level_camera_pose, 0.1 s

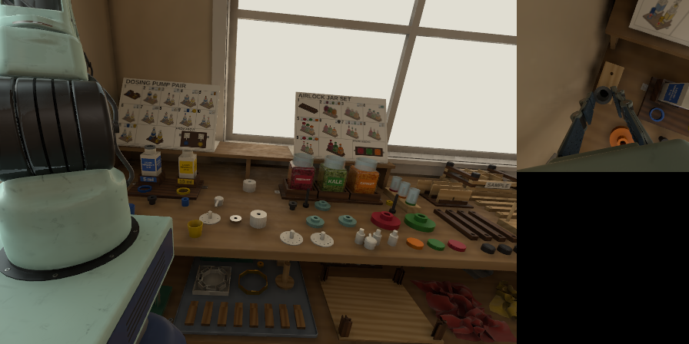R -581 268 857, -17 96 24, 81 -1 58, 37. Base. Camera 1289, 3 35 94, 100 -8 0
R355567464483596524581499558037 B500500500

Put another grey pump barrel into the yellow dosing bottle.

R355556464484596524582499558000
